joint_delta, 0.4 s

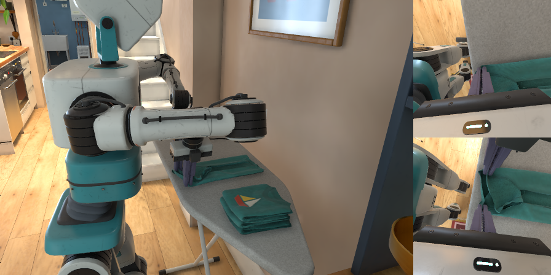R joints 95 12 -107 117 -94 60 4, 286 56 897, -5 23 -97, 98 20 0, 4. L joints 95 55 -111 140 83 -72 7, 266 167 896, -6 -10 -99, 98 19 -8, 3. Torso joints 390. Base. Camera 156 -852 1434, 19 91 -38, 98 -20 2

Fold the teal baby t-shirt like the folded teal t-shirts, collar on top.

R499498500496501501499498 L502502502500502498498503 B500500500
